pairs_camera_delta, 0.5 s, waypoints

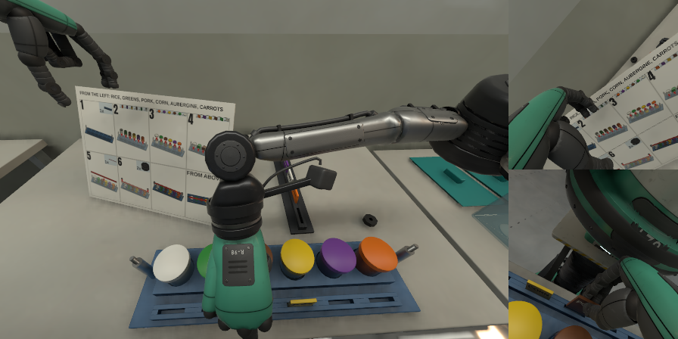R 7 195 252, 9 72 69, 0 69 -72, 0, tips 15 39 124, 23 53 126, 6 54 125, -10 43 56, -22 42 51. L -287 -140 292, -1 72 69, -23 67 -70, 70, tips 14 -4 124, 23 -89 125, 6 -89 125, -10 -40 66, -21 -39 60. Base. Head -2 34. Camera 412, 1 -72 -69

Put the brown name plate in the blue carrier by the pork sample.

R: position x=+0 y=+6 z=+4 rotation rx=-0.5 ry=+0.3 rz=-0.3 thumb thumb_x=+4 thumb_y=+17 thumb_z=-6 index index_x=-2 index_y=-10 index_z=-4 middle middle_x=+0 middle_y=-7 middle_z=-4 ring ring_x=+0 ring_y=+0 ring_z=+0 little little_x=+1 little_y=-1 little_z=+1 | L: position x=+1 y=+0 z=+0 grip=+1 thumb thumb_x=+0 thumb_y=+1 thumb_z=+0 index index_x=+0 index_y=+0 index_z=+0 middle middle_x=+0 middle_y=+0 middle_z=+0 ring ring_x=+0 ring_y=+0 ring_z=-1 little little_x=+0 little_y=+0 little_z=+0 | base forward=+0 left=+0 turn_left=+0.0 | head pan=+0.2 tilt=-0.1
